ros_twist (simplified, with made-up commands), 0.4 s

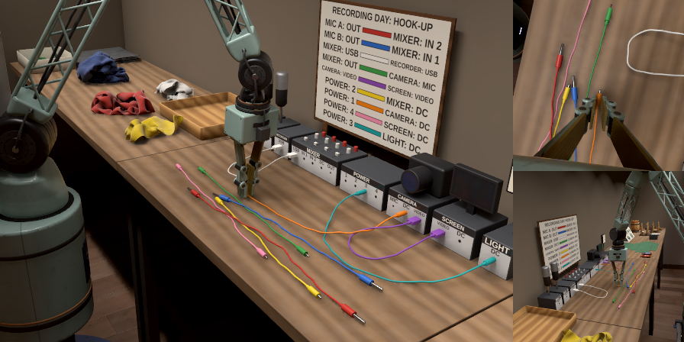R 578 -80 25, -3 10 -99, 95 30 0, 11. Base. Camera 106 -1404 686, 33 86 -40, 94 -35 1

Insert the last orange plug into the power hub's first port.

twist: {linear: {x: 0.009, y: -0.003, z: 0.092}, angular: {x: 0.00, y: 0.00, z: -0.43}}
gripper: {position: 0.006}
cmd_vel: {linear: {x: 0.000, y: 0.000}, angular: {z: 0.000}}
